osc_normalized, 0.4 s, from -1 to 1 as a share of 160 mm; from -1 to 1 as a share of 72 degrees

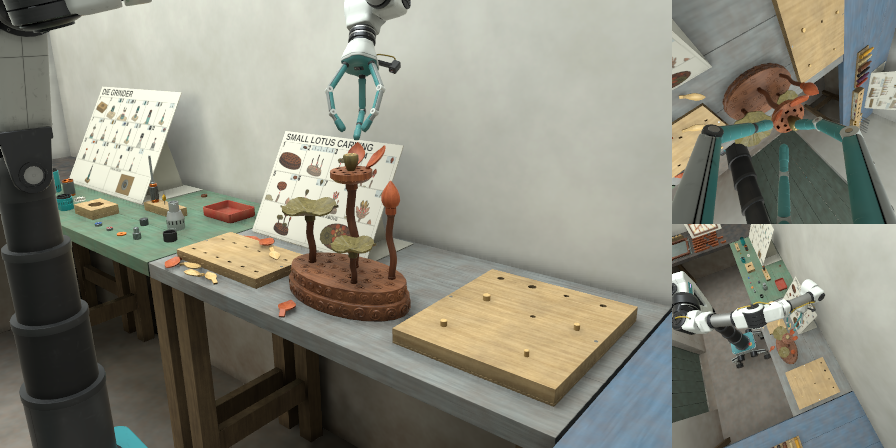R 572 -299 339, -47 -34 -81, -67 -46 59, 38, tips 0 -26 199, 22 13 200, -22 13 199. Base. Camera -303 -1208 543, 63 71 -31, 74 -68 -4

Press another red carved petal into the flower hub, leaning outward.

[-0.382, 0.029, -0.072, -0.069, -0.215, -0.308, 0.55, 0.000, 0.000, 0.000, 0.000, 0.000, 0.000, 0.000, 0.000, 0.000, 0.000, 0.000, 0.000]
